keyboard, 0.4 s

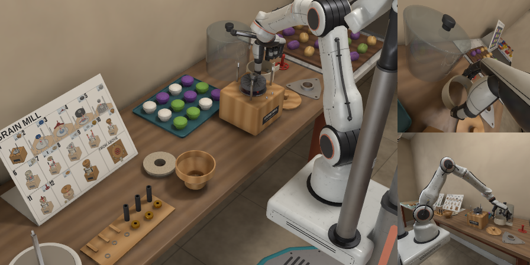R 254 1191 1864, 0 100 0, 28 0 96, 102, tips 21 3 177, 34 126 178, 9 126 178, -14 58 81, -31 58 73. Base. Camera 1275, 1 63 78, 100 -1 0

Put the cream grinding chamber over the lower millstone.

> a1 r14 x15 ring -1 3 -3 little 0 1 0
